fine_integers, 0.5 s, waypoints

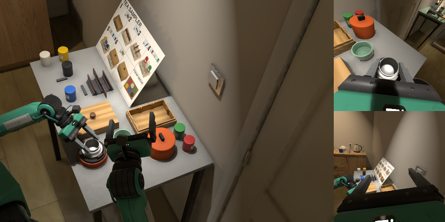R 486 -192 481, 70 71 -7, 68 -64 36, 110. L 498 42 91, 30 -74 -60, -93 -37 -1, 54. Camera 2 -720 1418, 48 41 -78, 72 -69 9
48571,-19210,48148,-17641,-11580,-19230,11000,49796,4249,9074,20109,-13679,10195,5445

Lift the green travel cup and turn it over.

48579,-19199,48150,-17638,-11590,-19235,11000,49792,4269,8995,20121,-13674,10171,11000
